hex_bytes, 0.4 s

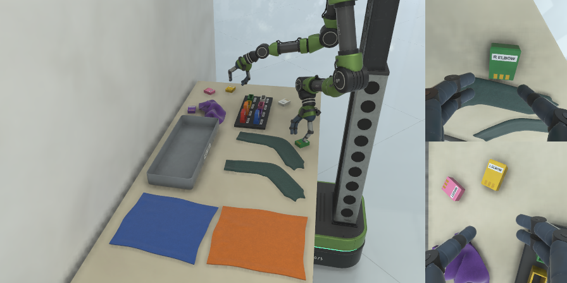R 99 970 2074, -32 93 20, 95 32 3, 54, tips 0 -36 145, 12 35 147, -12 35 146. L 364 1026 1574, -28 95 -14, 47 0 -88, 57, tips 0 38 145, 12 -37 147, -12 -37 146. Base. Camera 1080, -2 55 83, 100 4 0

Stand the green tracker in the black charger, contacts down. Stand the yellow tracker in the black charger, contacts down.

9937B28F3701621A999168008008008008008008008008008D38347F18008008008B1800800800800800800800800800800800800
